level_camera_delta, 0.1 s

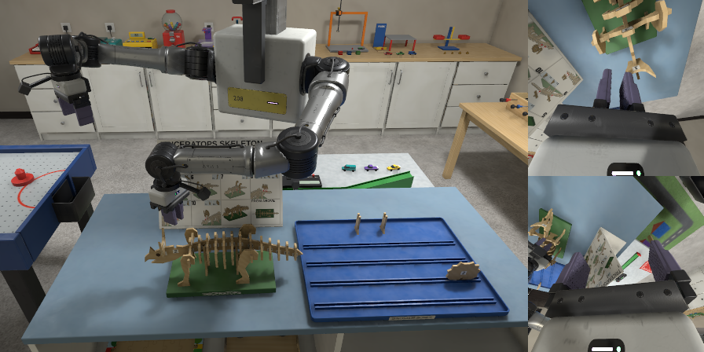R -514 393 935, 0 100 0, -73 0 69, 94. L -241 614 765, 1 100 0, -45 0 -89, 17. Base. Camera 813, 0 53 84, 100 0 0

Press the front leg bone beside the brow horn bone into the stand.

R500500500 L508503508500472500500
